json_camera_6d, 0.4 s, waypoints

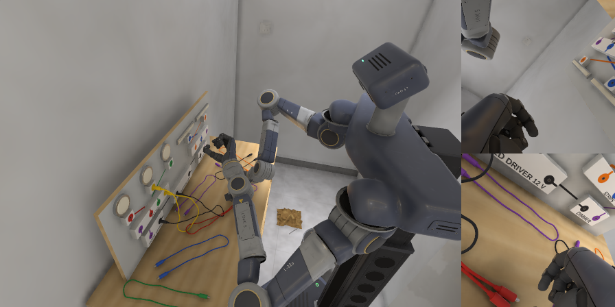R 48 181 1149, 7 74 67, -76 -40 51, 11, tips 17 28 107, 18 65 107, 6 44 74, -10 40 66, -22 39 59. L -78 -41 882, -81 -49 31, -55 49 -68, 11, tips 17 -29 106, 18 -66 108, 7 -43 74, -10 -40 66, -21 -39 59. Base. Camera 878, 2 -80 -59
{"right": {"position": [0.048, 0.181, 1.149], "rotation": [-0.645, 0.546, -0.534, -0.761, -0.398, 0.512], "gripper": 0.011, "thumb": [0.017, 0.028, 0.107], "index": [0.018, 0.065, 0.107], "middle": [0.006, 0.044, 0.074], "ring": [-0.010, 0.040, 0.066], "little": [-0.022, 0.039, 0.059]}, "left": {"position": [-0.078, -0.041, 0.882], "rotation": [-0.182, 0.723, 0.667, -0.550, 0.487, -0.678], "gripper": 0.011, "thumb": [0.017, -0.029, 0.106], "index": [0.018, -0.066, 0.108], "middle": [0.007, -0.043, 0.074], "ring": [-0.010, -0.040, 0.066], "little": [-0.021, -0.039, 0.059]}, "base": [0.000, 0.000, 0.000]}

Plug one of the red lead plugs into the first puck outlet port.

{"right": {"position": [0.048, 0.200, 1.183], "rotation": [-0.587, 0.576, -0.569, -0.808, -0.363, 0.465], "gripper": 0.010, "thumb": [0.017, 0.029, 0.107], "index": [0.018, 0.065, 0.107], "middle": [0.006, 0.044, 0.074], "ring": [-0.010, 0.040, 0.066], "little": [-0.021, 0.039, 0.059]}, "left": {"position": [-0.077, -0.042, 0.882], "rotation": [-0.181, 0.725, 0.665, -0.545, 0.489, -0.681], "gripper": 0.010, "thumb": [0.017, -0.029, 0.107], "index": [0.018, -0.066, 0.108], "middle": [0.007, -0.043, 0.074], "ring": [-0.010, -0.040, 0.066], "little": [-0.021, -0.039, 0.059]}, "base": [0.000, 0.000, 0.000]}
